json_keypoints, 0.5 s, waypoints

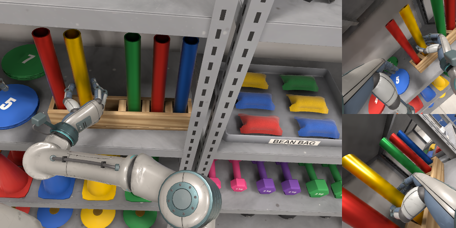R 524 260 143, 75 67 0, 67 -75 1, 40, tips 15 20 122, 21 75 123, 4 75 123, -12 75 120, -28 77 107. L 342 364 193, 0 0 -100, -95 -32 0, 93, tips 15 10 122, 21 -103 119, 4 -105 123, -13 -106 119, -28 -102 98. Camera 108 -127 693, 61 20 -77, 40 -91 8
{"right": {"points": [434.3, 179.8, 143.1, 503.9, 282.0, 143.1, 543.7, 237.4, 143.8], "thumb": [14.9, 20.2, 121.8], "index": [21.2, 74.7, 122.8], "middle": [4.1, 75.2, 122.6], "ring": [-12.4, 75.1, 119.8], "little": [-27.7, 76.6, 107.4]}, "left": {"points": [342.1, 363.8, 313.0, 288.6, 345.8, 192.9, 395.9, 381.5, 193.0], "thumb": [15.0, 9.7, 122.0], "index": [21.3, -103.4, 119.1], "middle": [4.0, -104.9, 122.9], "ring": [-12.6, -105.6, 119.4], "little": [-28.3, -101.5, 98.4]}}

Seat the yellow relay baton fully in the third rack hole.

{"right": {"points": [434.5, 180.0, 145.3, 507.2, 278.8, 145.4, 540.8, 241.2, 146.0], "thumb": [15.0, 21.1, 122.0], "index": [21.2, 67.6, 122.9], "middle": [4.1, 67.9, 122.6], "ring": [-12.4, 69.7, 119.9], "little": [-27.7, 65.0, 107.6]}, "left": {"points": [341.8, 364.1, 313.0, 288.4, 345.9, 192.9, 395.7, 381.8, 193.0]}}
